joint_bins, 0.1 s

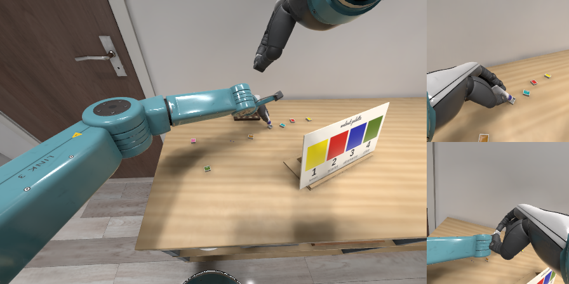R joints 131 33 -73 121 -111 97 -76, 519 -64 1105, 32 30 -90, 94 -23 25, 1, tips 18 35 107, 18 57 108, 6 45 63. L joints 102 -4 -92 60 50 -43 99, 684 -175 860, 8 -62 -78, -100 -8 -4, 6, tips 14 -34 125, 24 -55 126, 6 -55 125. Torso joints 150. Base. Head 3 47. Camera 221 4 1200, 68 3 -73, 5 -100 0

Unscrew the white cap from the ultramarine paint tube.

128 128 128 128 128 128 128 0 128 128 128 128 128 128 128 128 128 128 128 128 128 128 128 128 0 128 128 128 128 128 128 128 128 128 128 128 128 128 128 128
